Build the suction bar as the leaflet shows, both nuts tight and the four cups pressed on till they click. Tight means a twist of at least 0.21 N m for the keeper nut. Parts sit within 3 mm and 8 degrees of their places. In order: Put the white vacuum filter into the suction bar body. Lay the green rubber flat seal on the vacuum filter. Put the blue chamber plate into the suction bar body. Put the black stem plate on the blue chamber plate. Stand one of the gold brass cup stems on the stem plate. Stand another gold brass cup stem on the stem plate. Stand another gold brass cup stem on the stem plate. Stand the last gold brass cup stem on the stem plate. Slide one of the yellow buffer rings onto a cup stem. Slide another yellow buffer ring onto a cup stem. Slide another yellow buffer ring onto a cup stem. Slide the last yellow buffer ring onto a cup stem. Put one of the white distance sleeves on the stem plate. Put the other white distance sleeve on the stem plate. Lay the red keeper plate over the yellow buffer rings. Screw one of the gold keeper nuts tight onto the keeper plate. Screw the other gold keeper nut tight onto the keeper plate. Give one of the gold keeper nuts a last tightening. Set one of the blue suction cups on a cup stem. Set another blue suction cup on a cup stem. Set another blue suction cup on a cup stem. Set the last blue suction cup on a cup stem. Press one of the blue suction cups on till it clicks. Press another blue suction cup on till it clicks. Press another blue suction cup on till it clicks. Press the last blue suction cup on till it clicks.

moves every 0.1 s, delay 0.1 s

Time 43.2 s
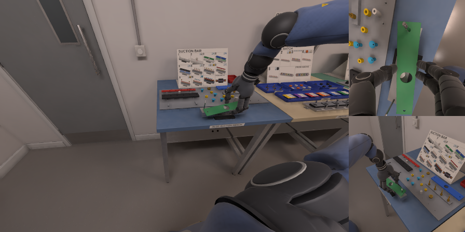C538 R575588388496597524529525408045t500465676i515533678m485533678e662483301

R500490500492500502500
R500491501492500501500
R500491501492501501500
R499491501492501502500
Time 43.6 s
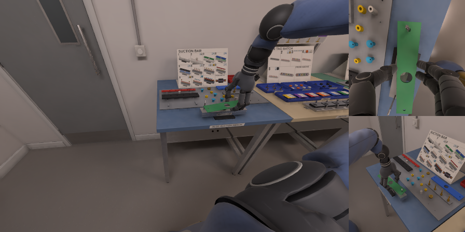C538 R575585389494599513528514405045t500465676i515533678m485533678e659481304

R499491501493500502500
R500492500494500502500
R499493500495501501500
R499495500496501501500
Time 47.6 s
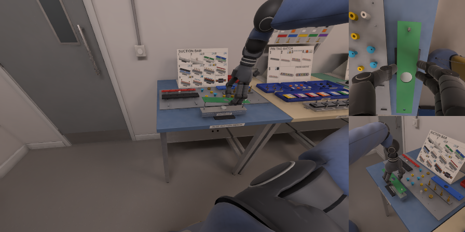C538 R574581393490599500511501401045t500465676i515533678m485533678e655478310

hold
R500499499500500499500
R500500499
R499501499
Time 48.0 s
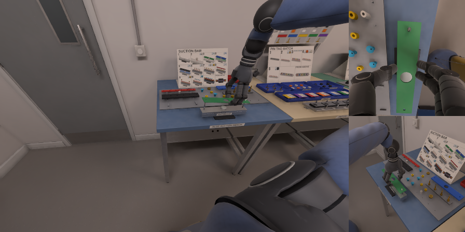C538 R574581393490600500511501401045t500465676i515533678m485533678e654478311

R499501498
R500501498
R500501498501500499500
R499498499500500500500
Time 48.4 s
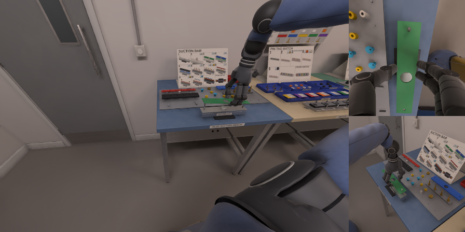C538 R574582393490600500511501401045t500465676i515533678m485533678e654478311

hold
R500498499500500500500
hold
hold
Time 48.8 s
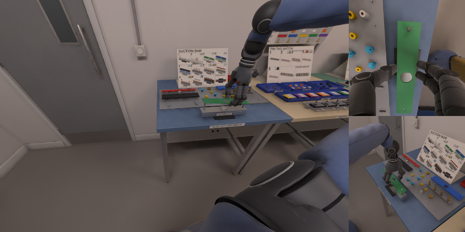C538 R574582393491600500511501401045t500465676i515533678m485533678e654478311

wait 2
R499499498
R499501498501500499500
R499503498
R499503498500500499500
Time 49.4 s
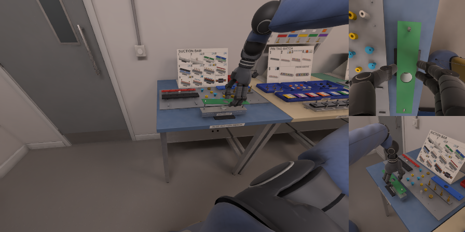C538 R574583393492600501511501401045t500465676i515533678m485533678e654478311

R499503499500500498500
R499504499
R499504499501500499500
R500504499501500499500
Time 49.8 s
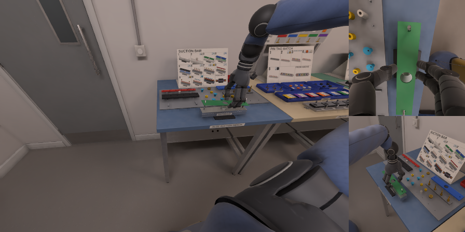C538 R574585393494600500511501401045t500465676i515533678m485533678e653477313

R499504498500500498500
R499504498500500498500
R499498499500500500500
hold
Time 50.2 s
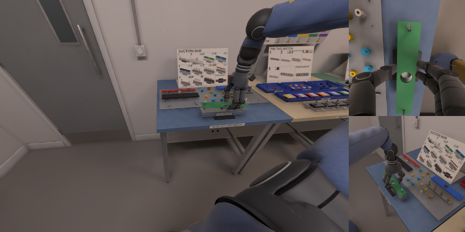C538 R574588393496600501511501401045t500465676i515533678m485533678e652477315

hold
hold
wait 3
R500500499501500499500
R500502499
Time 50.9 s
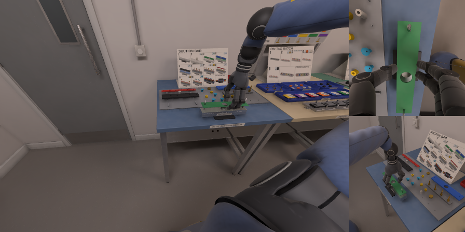C538 R574587393495600501511501401045t500465676i515533678m485533678e653477314

R499503499500500499500
R499504499500500499500
R499504499500500498500
R499504498
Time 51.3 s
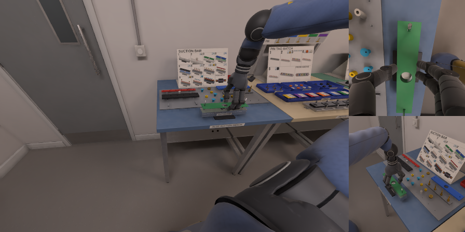C538 R574589393497600501511501401045t500465676i515533678m485533678e652477316

R499503499500500499500
R500504499501500499500
R500504499
R500503498
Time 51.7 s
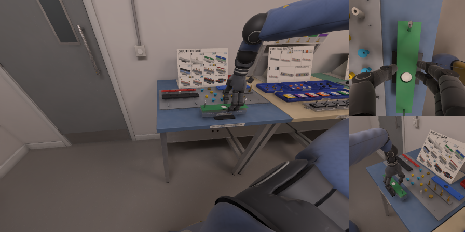C538 R574591393499600501511501401045t500465676i515533678m485533678e651477317

R499502498
R499502499
R500502499
R500500499
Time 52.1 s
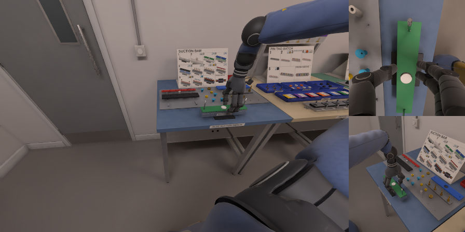C538 R574593393499600502511502401045t500465676i515533678m485533678e651478318

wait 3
Rt500505499i500496499m500495499
Rt500499500i500501500m500501500
Rt500498500i500502500m500502500
Rt500497500i500503500m500503500
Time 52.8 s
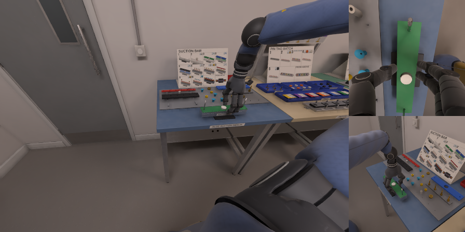C538 R574594393499600502511502401048t500464677i515534678m485534678e651478318

R499497499t500497500i500504500m500504500
R499495499t500498500i500502500m500502500
R500490499t500497500i500504500m500504500
R501485502
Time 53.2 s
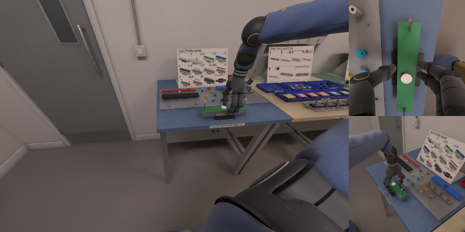C538 R574592393499600502511502401054t500461677i515538678m485538678e651478317

R505482510e490485497
R510482520499500499500t500499500e479472498
R516487532e479478505
R520492540e485492514
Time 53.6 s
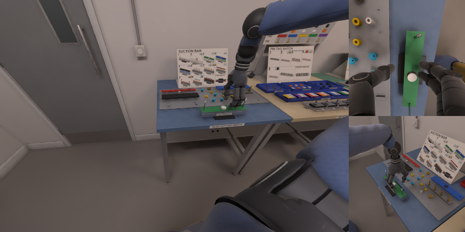C538 R577586400500600501511501401058t500459676i515540678m485540678e646470317

R523496544e489500519
R524497546e487501522
R523497546
R522496546
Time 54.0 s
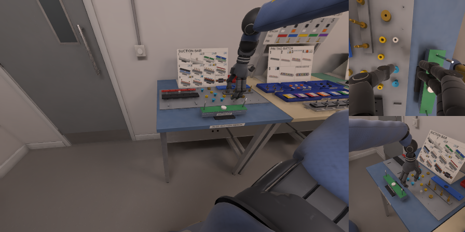C538 R587585420499600500511500401058t500459676i515540678m485540678e639467324

R523496546e486508529
R523497546e486511530
R523497546e482509531
R523497546e477507532
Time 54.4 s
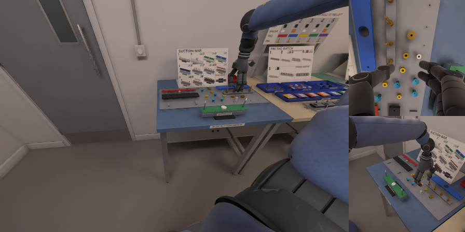C539 R597584441499600500511500401058t500459676i515540678m485540678e631468335

R523497546501500499500e474508535
R523497546
R522499544
R520502540
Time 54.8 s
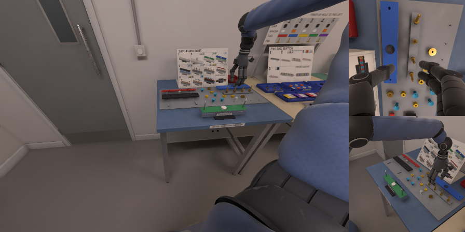C539 R607584461499600499512499401058t500459676i515540678m485540678e619471349

R516509531
R510516520
R506517509
R502512503
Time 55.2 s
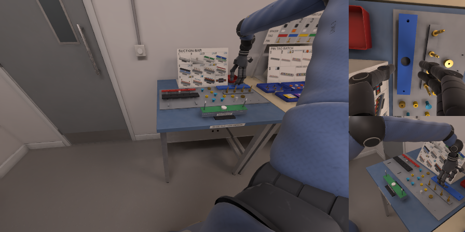C539 R613589473500600499511499401058t500459676i515540678m485540678e611477360

R500505499
R499500498
hold
hold
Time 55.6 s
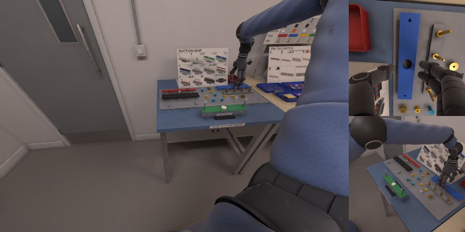C539 R613592474500600500511500401058t500459676i515540678m485540678e612479361

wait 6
R500497498
hold
hold
hold
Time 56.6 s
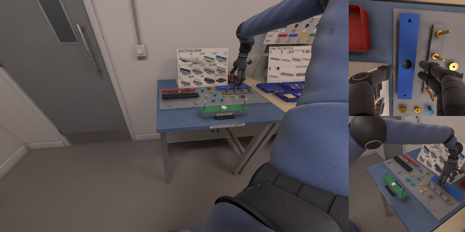C539 R613592474500600500511500401058t500459676i515540678m485540678e612479361

R501501499
R503504498500501499500
R502509498
R500512498500500500500t500504500i500496500m500495500
R500512498t500505500i500495500
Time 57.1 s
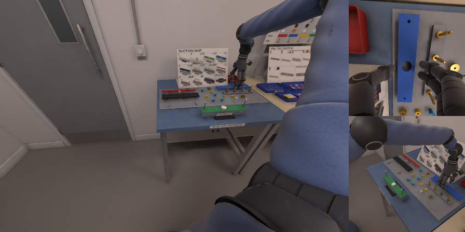C539 R614594474501600500510500401058t500459676i515540678m485540678e612480361

R500508498t500505500i500495500m500495500
R500503499t500505500i500495500m500494500
Rt500499500i500495500m500494500
R499498498t500499500i500495500m500499500
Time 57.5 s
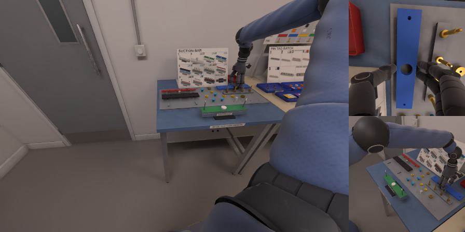C539 R614599474500600500511500401048t500463677i515534678m485534678e613482362

Rt500506499i500497499m500496499
Rt500519495i500490497m500488496
Rt500528491i500483495m500481494
Rt500529490i500480494m500479494
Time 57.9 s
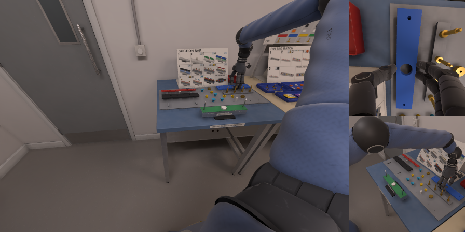C539 R614599474500600500511500401045t500464676i515532678m485532678e614482362

Rt500529490i500479494m500478493
hold
R500493499
R499487499
R498479497
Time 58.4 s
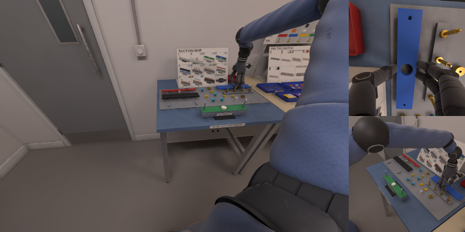C539 R614598474500600500511500401044t500466676i515532678m485532678e613481362

R497473494
R493468486
R488469477
R481476466e515488479
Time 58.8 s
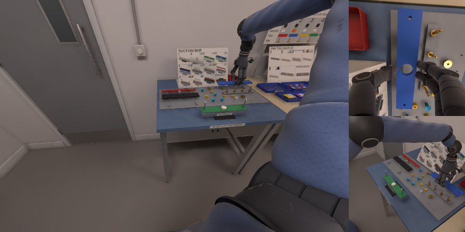C539 R612587470500600500511500401044t500466676i515532678m485532678e613476358

R476485458e521491475
R475490455
R474491454
R473491454
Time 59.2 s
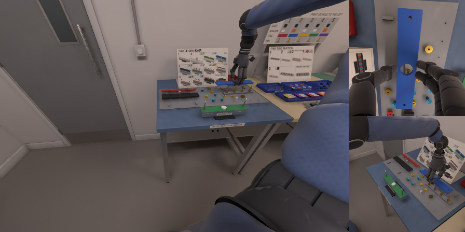C539 R602581453501600501511501401044t500466676i515532678m485532678e622469345

R473491454
R474491454
R474491454
R473491454
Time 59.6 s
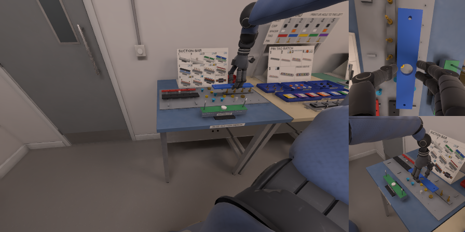C539 R591578433501600501511501401044t500466676i515532678m485532678e631466332

R473490454
R474491454
R474491454
R474491455
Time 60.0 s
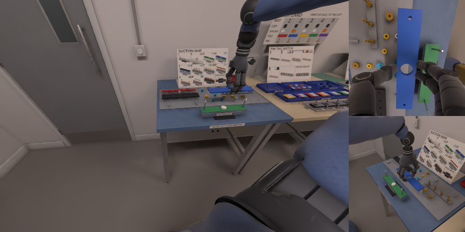C538 R580575414501600501511501401044t500466676i515532678m485532678e637464322

R474491457
R477493462
R482496470
R488500479
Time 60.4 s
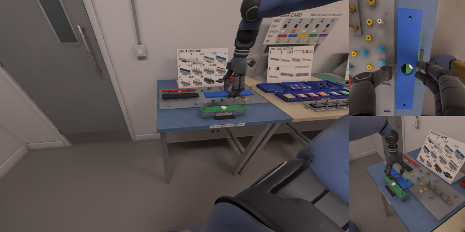C538 R571573397501600501511501401044t500466676i515532678m485532678e641464315

R493504487
R497503494
hold
hold
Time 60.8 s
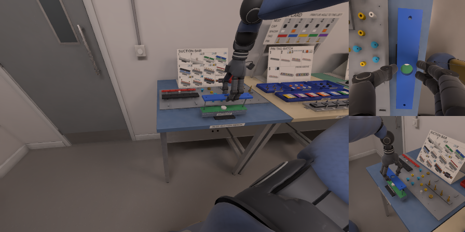C538 R568575393501600500511500401044t500466676i515532678m485532678e642464313

R499497498
hold
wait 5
R500499499
R500501499
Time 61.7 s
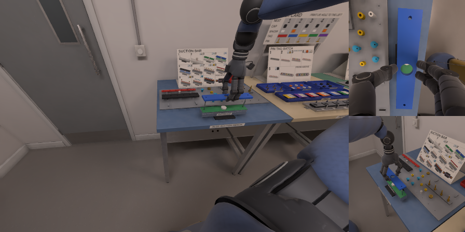C538 R568574392500600500511500401044t500466676i515532678m485532678e642464314

R500502498
R499502498
R499502498
R499503499
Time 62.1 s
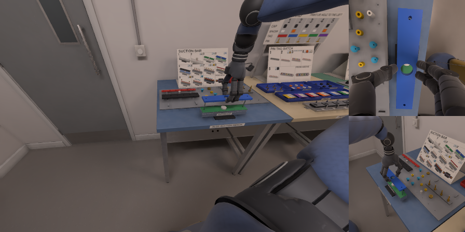C538 R568576392501600500511500401044t500466676i515532678m485532678e643465314

R499503499
R500503499
R500502499
R499503499
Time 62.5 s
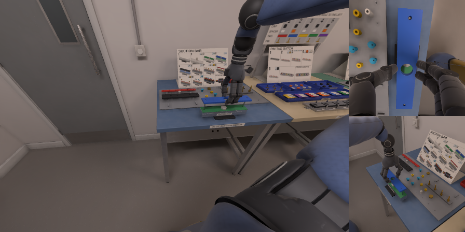C538 R568579392501600500511500401044t500466676i515532678m485532678e643466315

R499503498
R499503498
R500502499
R500502499
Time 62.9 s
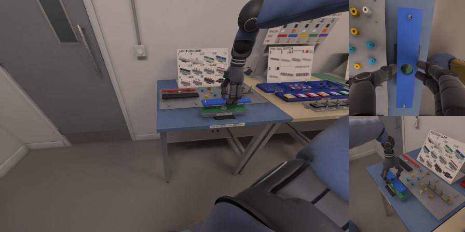C538 R568581392501600500511500401044t500466676i515532678m485532678e644468316

R499503498
R499503498
R500503499
R500503499
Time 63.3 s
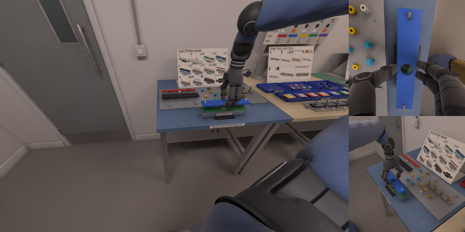C538 R568584392500600500511500401044t500466676i515532678m485532678e644469317

R499503498
R499503498
R500503499
R500503499
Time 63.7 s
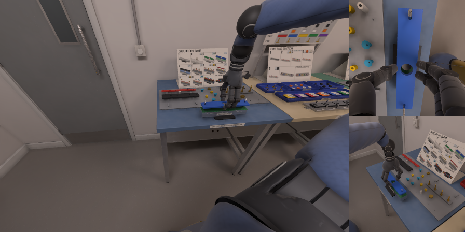C538 R568586392500600500511500401044t500466676i515532678m485532678e645470318

R499503499
R499503498
R500503498
R500502499
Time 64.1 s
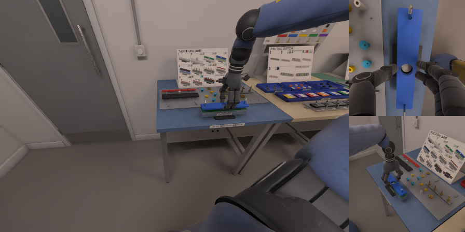C538 R568588392501600500511500401044t500466676i515532678m485532678e645471319

R499503499
R499503499
R500503499
R500502499
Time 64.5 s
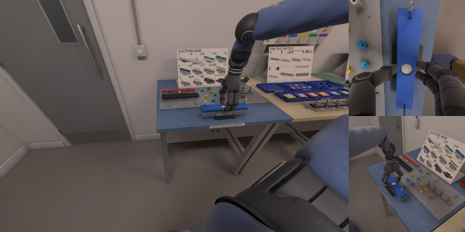C538 R568591392501600500511500401044t500466676i515532678m485532678e645472321

R499500498
hold
hold
hold
hold
